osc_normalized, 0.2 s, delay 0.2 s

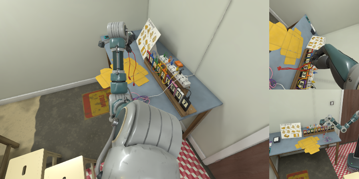R 215 -736 1183, -36 -24 -90, 39 -92 8, 0, tips 13 43 124, 23 45 123, 7 50 127, -10 43 56, -22 41 51. Base. Head -80 49. Camera 65 -83 1591, 12 -65 -76, -98 -18 0

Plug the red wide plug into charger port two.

[0.007, -0.018, -0.013, 0.004, 0.002, 0.000, 1.00, 0.000, 0.000, 0.000, 0.000, 0.000, 0.000, 0.000, 0.000, 0.000, 0.000, 0.000, 0.000, 0.000, 0.000, 0.000, 0.161, -0.186, -0.047, 0.000, 0.000]
